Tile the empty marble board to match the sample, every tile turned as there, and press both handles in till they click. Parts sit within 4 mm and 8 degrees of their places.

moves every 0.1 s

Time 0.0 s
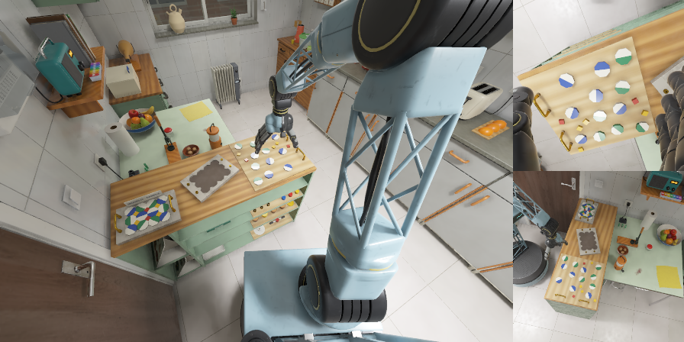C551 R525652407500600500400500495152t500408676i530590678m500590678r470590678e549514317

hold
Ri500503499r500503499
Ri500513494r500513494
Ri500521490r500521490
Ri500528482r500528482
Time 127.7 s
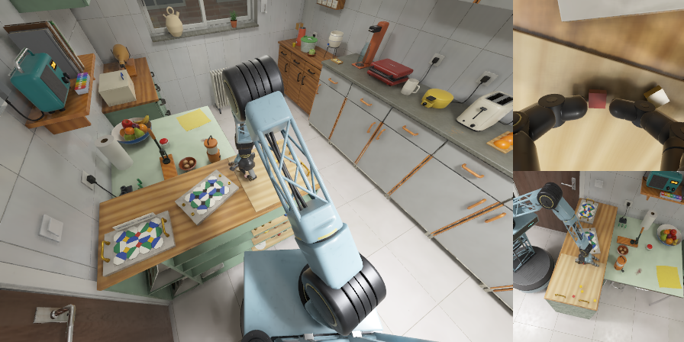C551 R487722415500600500435500576023t500476658i530625657m500522660r470623659e500556353

hold
R500502500
Rt500502500m500499500r500502498
Rt500505500m500495500
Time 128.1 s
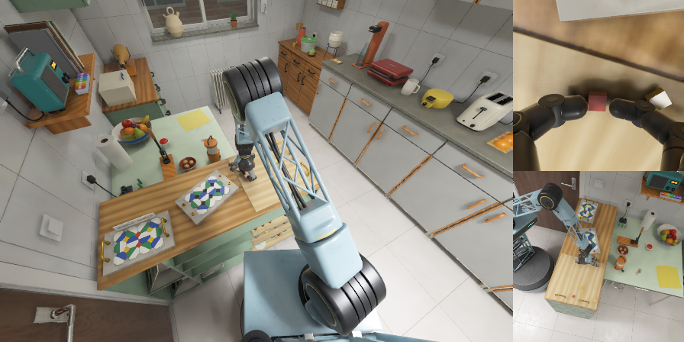C551 R487724415500600500435500576022t500476658i530625657m500522660r470622659e500557354

hold
Rt500504500m500495500
Rt500504500m500495500
Rm500495500
Rt500499499m500499499
Rt500500498i500497502m500498498r500500499
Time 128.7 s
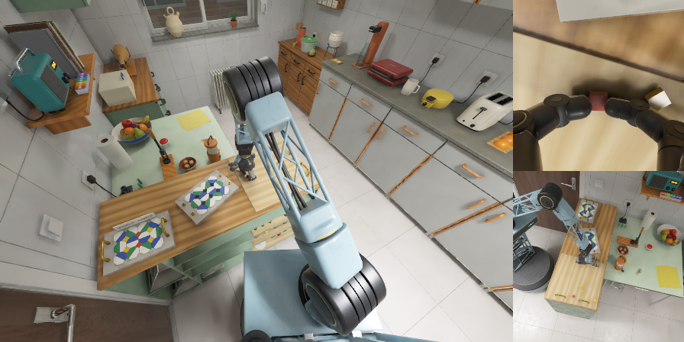C551 R487723415500600500435500576013t500480659i530625657m500517661r470622660e500557354

Ri500496504r500498501
Rt500503499i500494505m500497499r500498502
Ri500492506
Ri500495504r500502498
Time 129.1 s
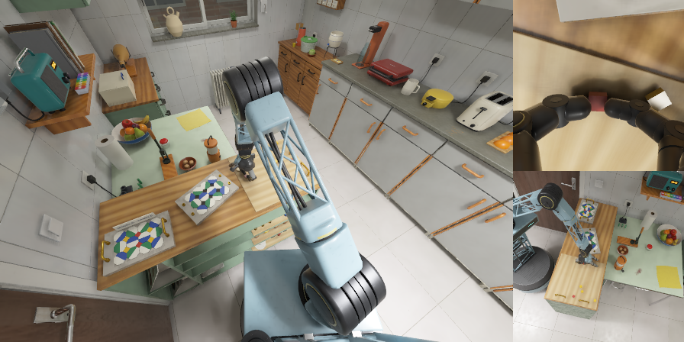C551 R487723415500600500435500576013t500480658i530619662m500517660r470617664e500557354

Rt500502499i500495504r500501499
R500499500i500497502m500496499
R500496500
R499491499500501500500
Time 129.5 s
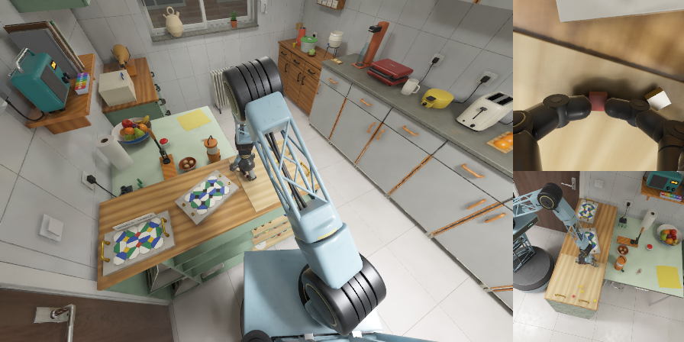C551 R487723415500600500435500576013t500480658i530613666m500517661r470615665e500556353

R494485497500503500500
R487482493500504500500
R475484488500508499500
R463488483500512499500
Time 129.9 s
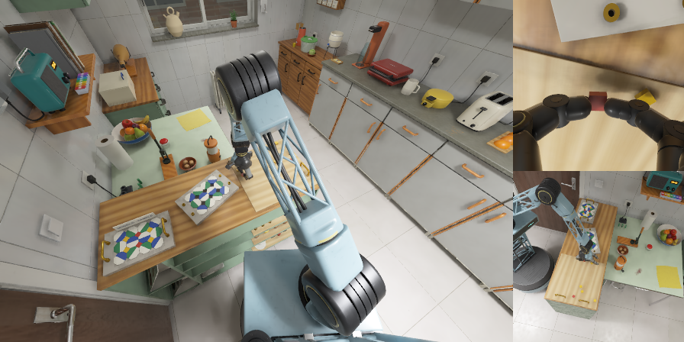C551 R481716412500600500441500581013t500480658i530613666m500516661r470615665e496552347

R453494478500514500500
R447498475500516500500
R445500474500517500500
R444500473500517500500e460508468
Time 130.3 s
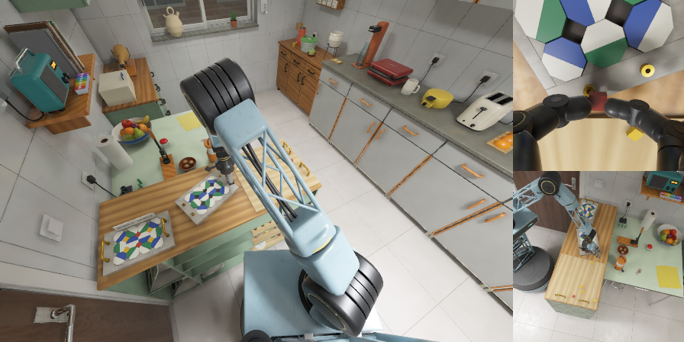C551 R459714402500600500462500592013t500480658i530613666m500516661r470615665e482553336

R446501473500517500500
R447502475500516500500
R455505479500514500500
R465507483500511501500
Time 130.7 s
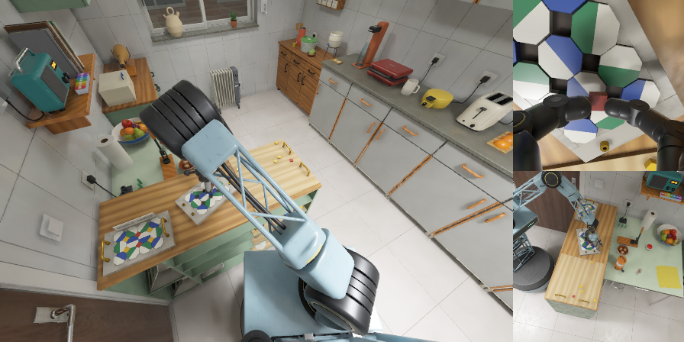C551 R437716391501600500485500599013t500480658i530613666m500516661r470615665e467557323

R477508488500507501500
R486506493500504501500
R493503497500502500500
R499501499500501500500
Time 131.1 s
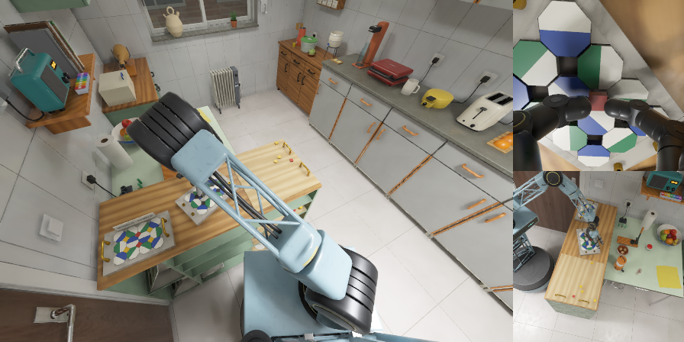C551 R430718388500600500493500600013t500480658i530613666m500516661r470615665e462561320

R501500500
hold
Rm500496498
R501500500500501500500t500501500i500501499r500504497
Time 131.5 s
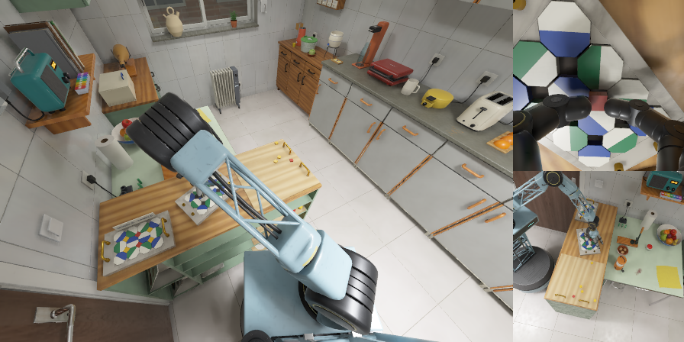C551 R430718388500600500493500600013t500480658i530613666m500516661r470615665e462561320

R501501501i500502499m500497498
R501502501500501500500r500504496
R501502500i500502499
R500503500t500502499i500501499r500502498
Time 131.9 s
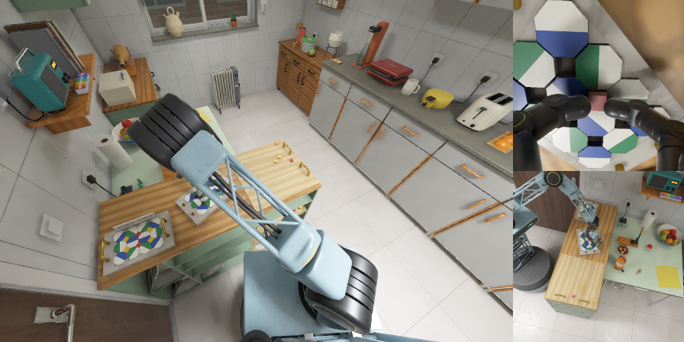C551 R430719388500600500495500600013t500479659i530615665m500516660r470617664e462561320

R500503500i500501499
R500503500
R500502500t500501499m500498499r500504497
R500501500m500499500r500501499
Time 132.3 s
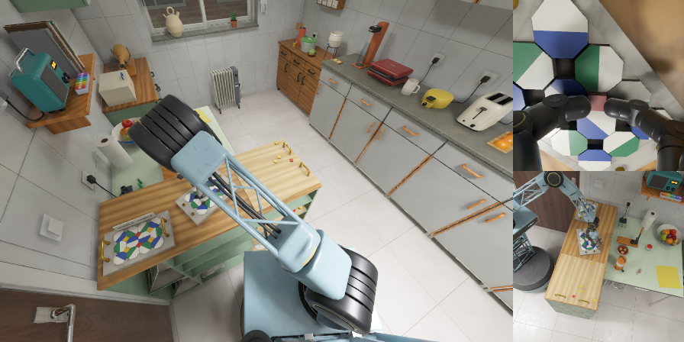C551 R430720388500600500495500600013t500479659i530616664m500516660r470615665e462562321

Rt500499500i500499501m500501500r500499500
Rr500498501
Rt500498500m500502500
Rt500498500i500503497m500504500r500505497
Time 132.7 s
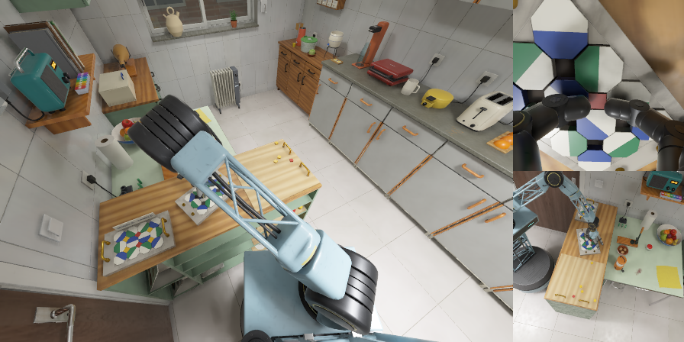C551 R430721388500600500495500600014t500479659i530616664m500517660r470614665e462562321

Ri500506495r500506495
Rt500499499i500508494r500508494
Rt500500499i500506495r500506495
Ri500504497
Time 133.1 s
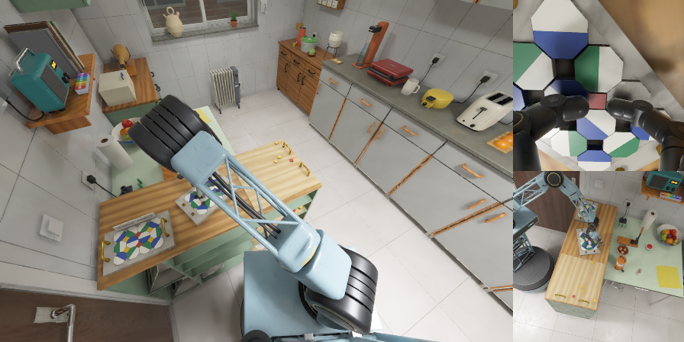C551 R430721388500600500495500600019t500477658i530623659m500520660r470623659e462562321

Rr500502498
hold
hold
R501495500
R502489500t500498500m500502500
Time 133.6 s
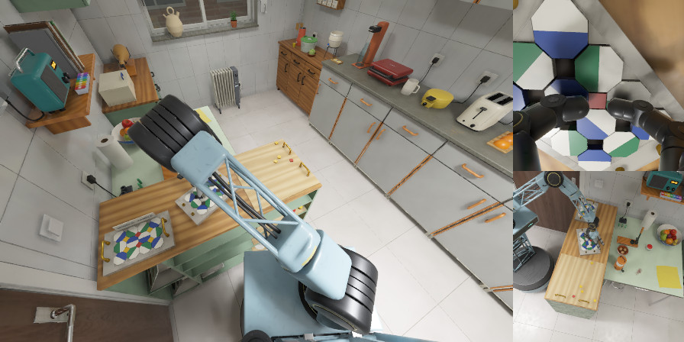C551 R430720388500600500495500600019t500478658i530625657m500520660r470624657e462562321

R506483504
R512482510500499500500
R521485520500498500500e512492509
R530490528500497500500e515495517
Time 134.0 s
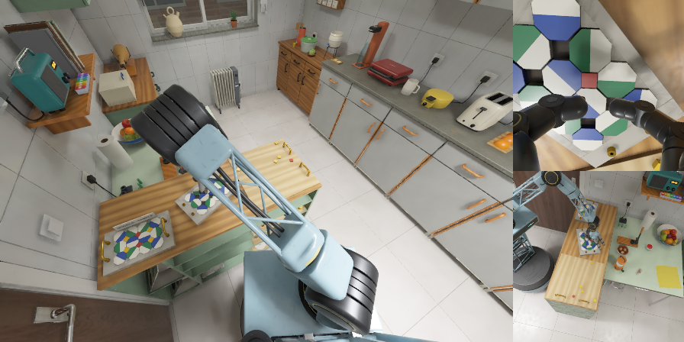C551 R435713393500600500493500600023t500476658i530625657m500522660r470624657e466557322

R539496536500496500500e520499526
R544499541500496500500e523502531
R546500542499496500500e524503532
R546499542500496500500
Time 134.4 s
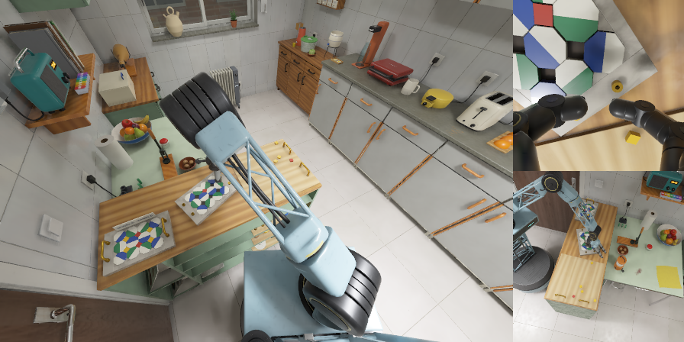C551 R453712409500600500487500599023t500476658i530625657m500522660r470624657e475557334

R546500542500496500500
R546500542500496500500
R546500543501496500500
R546500542501496500500
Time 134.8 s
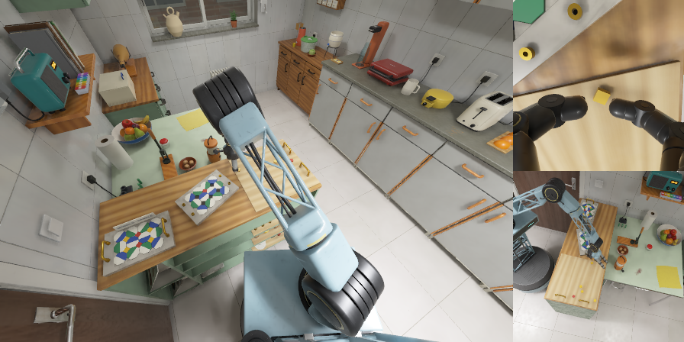C551 R473712428500600500481500598023t500476658i530625657m500522660r470624657e487560348

R546500542500496500500
R546500542500495500500e525514526
R546499542501495500500e525515525
R545499541501496500500
